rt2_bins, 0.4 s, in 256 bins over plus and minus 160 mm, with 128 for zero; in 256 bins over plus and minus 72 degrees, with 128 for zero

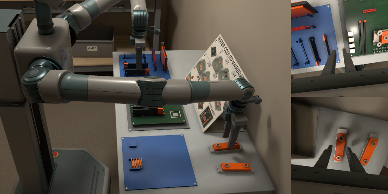R 813 -266 901, 0 0 -100, 15 -99 0, 50. L 436 194 954, 0 -1 -100, 10 -100 1, 23. Base. Camera 444 -1229 1863, 2 79 -61, 100 0 4

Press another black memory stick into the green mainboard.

0 128 128 128 128 128 128 156 116 195 115 128 128 128 210 128 128 128
